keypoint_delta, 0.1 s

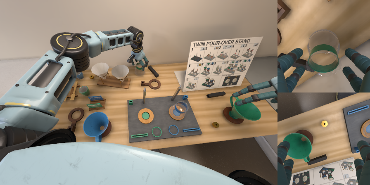R 431 313 159, 0 100 0, -98 0 20, 112, tips 19 -66 131, 19 66 131, -19 66 131, -19 -66 131. L 6 472 535, 12 98 15, -78 0 62, 71, tips 19 44 131, 19 -44 131, -19 -44 132, -19 44 131. Base. Head 12 57. Camera 1334, 0 84 54, 100 0 0

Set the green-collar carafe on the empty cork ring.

R500500500500500500500500500t500500500i500500500m500500500r500500500 L500511500497500502504499497t500500500i500500500m500500500r500500500 B500500500
